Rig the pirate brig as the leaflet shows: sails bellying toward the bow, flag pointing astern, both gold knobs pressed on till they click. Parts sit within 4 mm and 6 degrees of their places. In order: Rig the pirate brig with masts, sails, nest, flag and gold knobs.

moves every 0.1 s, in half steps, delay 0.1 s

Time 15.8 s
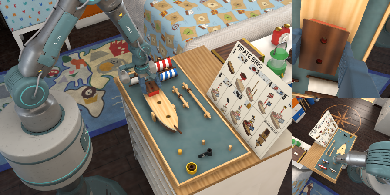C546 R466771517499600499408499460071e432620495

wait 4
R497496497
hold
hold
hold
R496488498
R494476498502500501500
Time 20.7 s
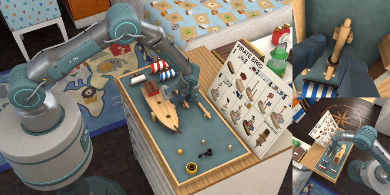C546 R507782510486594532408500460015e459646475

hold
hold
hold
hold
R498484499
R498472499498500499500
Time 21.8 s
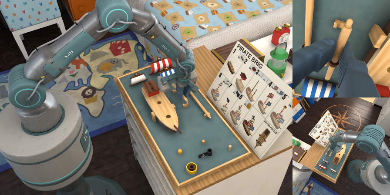C546 R506770507495599513408500461010e451633479

R491448481462500486500
R490448478462500486500
R491450476462498486500
R490452474463498484500
R488454473463500484500
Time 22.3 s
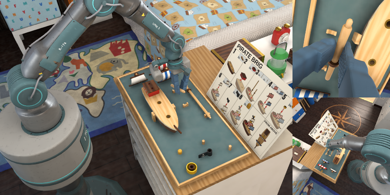C546 R504757501508598480408500460010e441624487

R487454470463500486500
R487456470461500485500
R484458467462500483500
R482458466463500484500
R481460463463500484500
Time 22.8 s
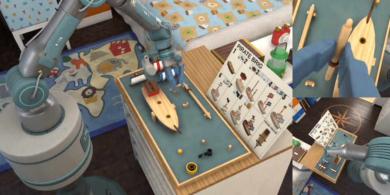C546 R501746494522584450408500460010e434620493

R481464459463500486500
R476470455461500485500
R475476454463500484500
R471486452463502484500
R471496452463502486500
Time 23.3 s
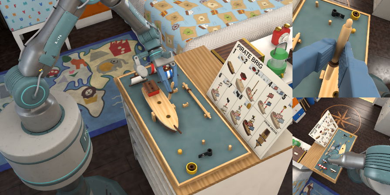C546 R495739483532559426408500460010e432622499

R475510458464500487500
R480518465468500488500
R486518478476500489500
R492512488485500493500
R494504493
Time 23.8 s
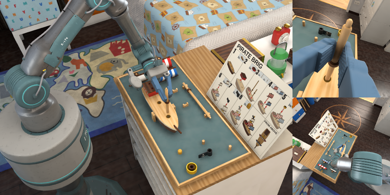C546 R491743476537536414408499460010e436634507

hold
hold
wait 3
R499498497
R500500496
hold
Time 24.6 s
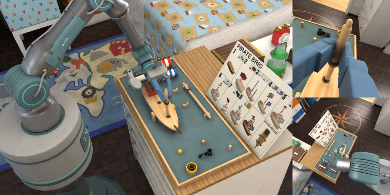C546 R491744475537535414408499460010e437634507

R497498497
hold
hold
R501506498498500499500
R501516498
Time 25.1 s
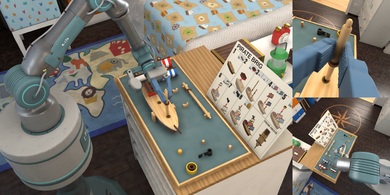C546 R491744475537535414408499460010e437635507

R499524497498500499500
R499526497
R497534497
R498538499
R498530499
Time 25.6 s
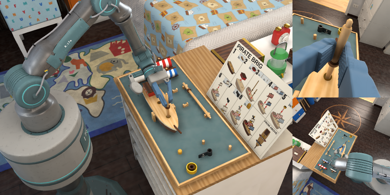C546 R491752475537534413408499460010e440643510

R496518498500500500517
R497506497
hold
hold
hold
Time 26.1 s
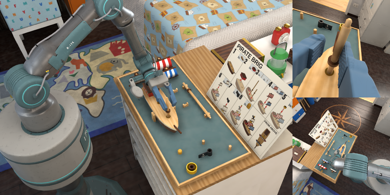C546 R491756475537534413408499460027e441645510

hold
R493496506503500499500
R486492516
R480484535504500502500
R478478549507500503500
R486482551516500507500
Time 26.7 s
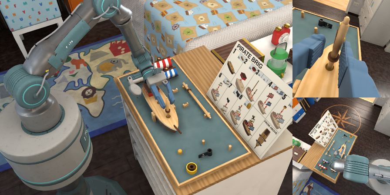C546 R488754481537536414408499460027e437641513

R499488541527500512500
R515490535535500515500
R523492532536500514500
R531494529536500514500
R535494524535500515500
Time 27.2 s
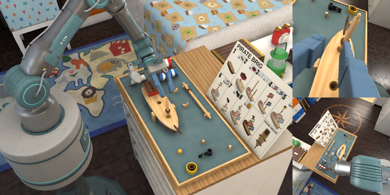C546 R491751492532560427408499460027e433630506

R540496518535500515500
R542500514536500514500
R543502511537500514500
R543504506537500514500
R546508505536500513500
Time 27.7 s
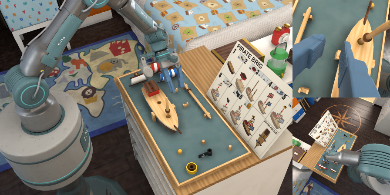C546 R502752496521584450408499460027e437624494

R545512502536500513500
R543514501536500513500
R542516499536500513500
R540520498535500515500
R538526497535500515500
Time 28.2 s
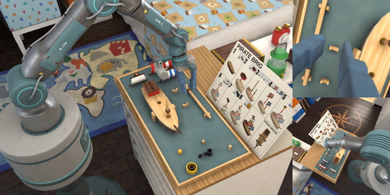C546 R514756497508598480408499460027e446628483

R536528498536500513500
R531532498536500513500
R528534501536500513500
R523536503536500513500
R517536507534500512500
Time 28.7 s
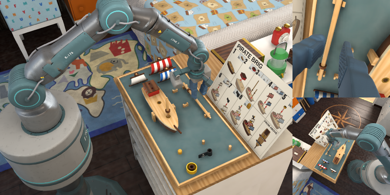C546 R524765498495599511408500460027e457640472

R509536508529500513500
R503526508522500510500
R499516506515500505500
R497504503508500501500
hold
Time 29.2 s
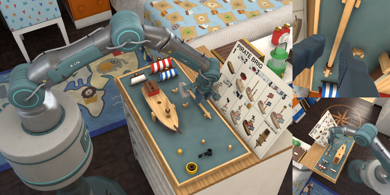C546 R526772500487594531408500460027e462650468

hold
hold
hold
R497498501
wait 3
R495506502
R492518508499500502500
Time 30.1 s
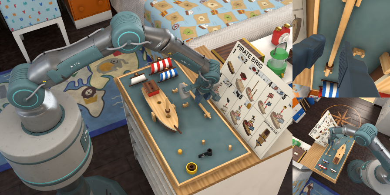C546 R526773500487594531408500460027e463650468

R491532511
R492536514
R493530510
R497518507
R500512504
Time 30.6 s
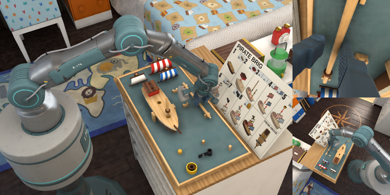C546 R524781503486594531408499460027e464656470

R500506504
R499502502
hold
R498498499500500500473
hold
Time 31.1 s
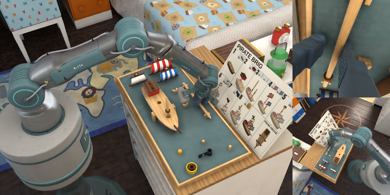C546 R525782504486594531408499460027e465657470

hold
hold
hold
hold
R498486499500500500500
R498472499498500499500
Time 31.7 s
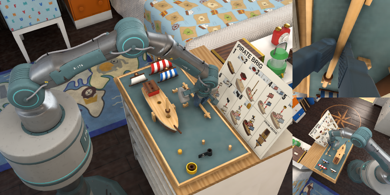C546 R525782504485594531408499460010e464657470

R494456498489500495500
R491446496478500490500
R485438495469500486500
R481436494465498485500
R479436493463498484500
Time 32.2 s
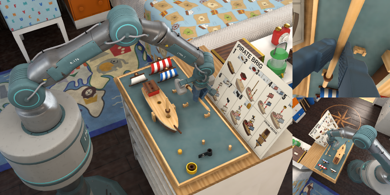C546 R523770503493599515408500460010e457641476

R477438492463500486500
R475438493463500486500
R473438492463500486500
R473440492463500486500
R471440492463500486500
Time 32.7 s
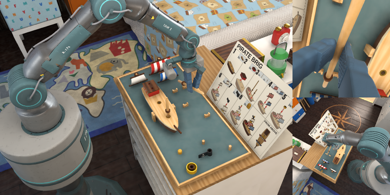C546 R517754501507598482408499460010e444627486

R468440493463500484500
R464442493463500484500
R462442492463500486500
R460444491461500485500
R458446492461500485500
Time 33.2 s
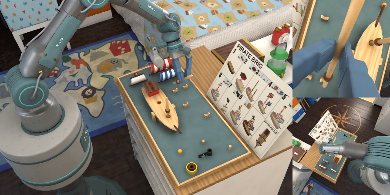C546 R508739500521585452409499459010e433620494

R451448491463500485500
R446452493463500485500
R440460493464502484500
R435472493463502485500
R432486491463500485500
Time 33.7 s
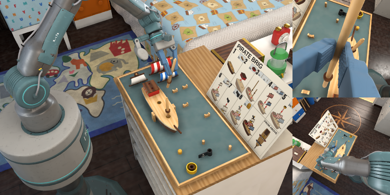C546 R495728499532561428409499460010e425619503

R436506491464500486500
R447518491468502488500
R466522493476502491500
R481516494485500493500
R491508496
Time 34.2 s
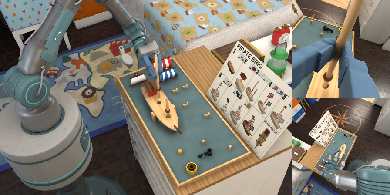C546 R482731497537535414408498460010e424628515

hold
hold
hold
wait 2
R498498495
hold
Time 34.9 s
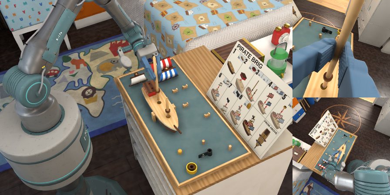C546 R481731497537534414408499460010e424628515

hold
hold
R499506497498500499500
R502516496
R502524496
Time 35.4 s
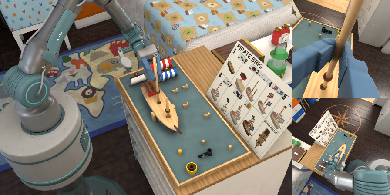C546 R482733497537533414408498460010e425630516

R499526497
R496534498
R496538498
R499532497
R499518497500500500517
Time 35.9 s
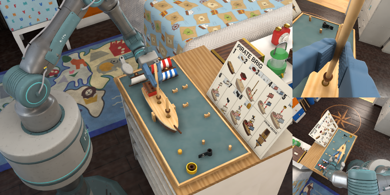C546 R482742497538533413408499460010e427637519

R497506497
hold
hold
hold
hold
R491496505
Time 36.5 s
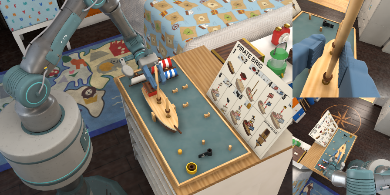C546 R482744497537533413408498460027e428638519

R484492517501500498500
R475482539503500499500
R472478562504500502509
R474484587511500505500
R479496605516500507500
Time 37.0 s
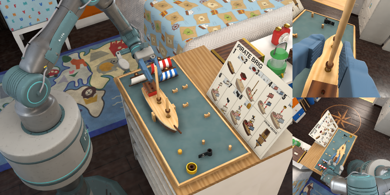C546 R476740510537537415409499460036e421637524

R486504612519500506500
R491510612519500506500
R496514612518500508500
R498518613516500507500
R499524611516500507500
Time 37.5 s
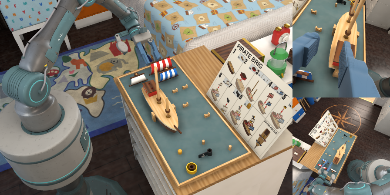C546 R474744541534552422408499460036e416645532

R502528610517500505500
R504534609517500505500
R507544604517498505500
R511556590517498505500
R513562571517500505500
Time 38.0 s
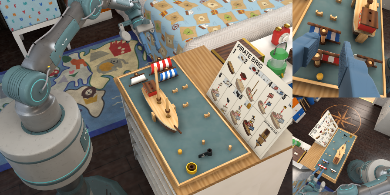C546 R475754570530565430408500460036e416668541

R514554539513500506500
R512540512508498501500
R508520497504498500500
hold
hold
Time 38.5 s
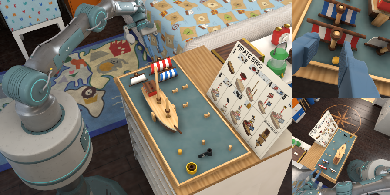C546 R478764575528570434408500460036e418679541

R497498497
hold
hold
R497496497
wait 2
R500502489502500501500
R504510480
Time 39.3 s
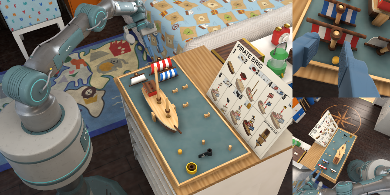C546 R478764575528570435408500460036e418678541

R510520472
R511526470
R510522476500502500500
R507514484
R505506489
